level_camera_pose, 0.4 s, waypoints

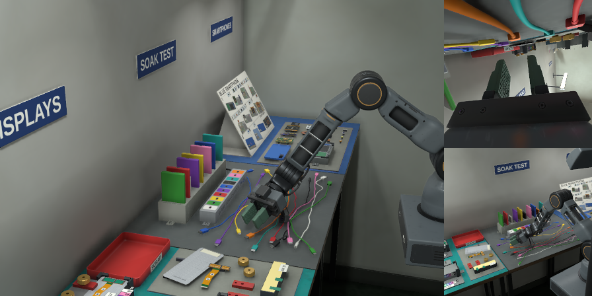R 86 750 1488, -60 48 -63, 72 0 -69, 30. Base. Camera 802, 0 34 94, 100 0 0
R521687622440548437572500431030 B500500500

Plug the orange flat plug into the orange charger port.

R522692622439548437572500431030
